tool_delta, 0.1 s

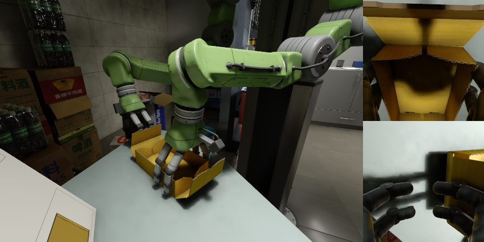R -139 270 496, 25 93 -28, 62 -37 -69, 24, tips 19 -20 131, 18 20 131, -18 20 130, -18 -19 130. L -2 276 344, -9 99 10, -74 0 -67, 110, tips 19 63 148, 18 -62 149, -18 -62 150, -18 62 149. Base. Camera 304, -1 38 92, 100 2 0

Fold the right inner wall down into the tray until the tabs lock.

R500524506493500499501t500499499i500500500m500500500r500500500 L500500500500500500485t500490501i500515503m500517502r500483503 B500500500
